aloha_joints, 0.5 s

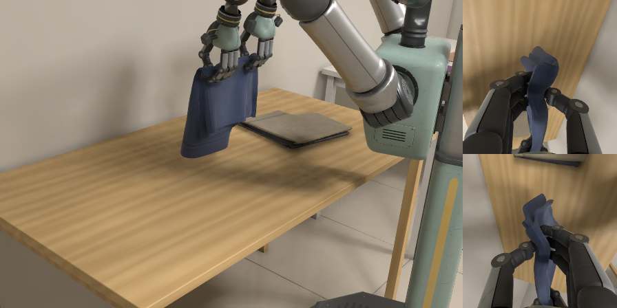R joints 152 0 -115 94 -66 45 15, 488 35 301, 25 -6 -97, -94 22 -26, 5, tips 0 -8 142, 23 9 145, 0 15 146, -23 10 145. L joints 149 37 -119 106 -77 34 -39, 527 202 297, 25 -6 -97, 94 -23 26, 5, tips 0 8 141, 23 -10 145, 0 -14 146, -23 -10 145. Torso joints 577. Base. Camera -74 1610 721, 33 -86 -39, -92 -38 6
[2.592, 0.642, -2.079, 1.848, -1.340, 0.590, -0.672, 0.04, 0.000, 0.008, 0.141, 0.023, -0.010, 0.145, 0.000, -0.014, 0.146, -0.023, -0.010, 0.145, 2.651, 0.000, -2.011, 1.643, -1.144, 0.791, 0.256, 0.04, 0.000, -0.008, 0.142, 0.023, 0.009, 0.145, 0.000, 0.015, 0.146, -0.023, 0.010, 0.145, 0.577, 0.000, 0.000, 0.000]

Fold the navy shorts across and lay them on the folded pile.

[2.592, 0.642, -2.080, 1.847, -1.341, 0.589, -0.672, 0.00, 0.000, -0.011, 0.130, 0.023, 0.002, 0.140, 0.000, 0.001, 0.140, -0.023, 0.002, 0.140, 2.651, 0.001, -2.011, 1.646, -1.144, 0.788, 0.257, 0.00, 0.000, 0.014, 0.129, 0.023, 0.000, 0.140, 0.000, -0.001, 0.140, -0.023, -0.001, 0.140, 0.577, 0.000, 0.000, 0.000]
